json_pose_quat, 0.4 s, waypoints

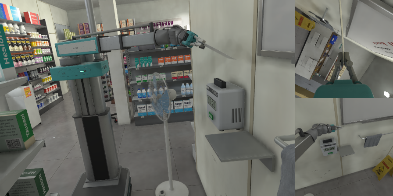R 640 749 1415, 91 35 -22, 0 52 85, 0. Camera 1432 538 1436, -96 -3 -27, 0 99 -11
{"arm": {"position": [0.640, 0.749, 1.415], "rotation": [0.472, 0.267, 0.733, 0.411], "gripper": 0.000}}

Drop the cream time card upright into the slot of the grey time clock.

{"arm": {"position": [0.578, 0.756, 1.390], "rotation": [0.520, 0.159, 0.803, 0.243]}}
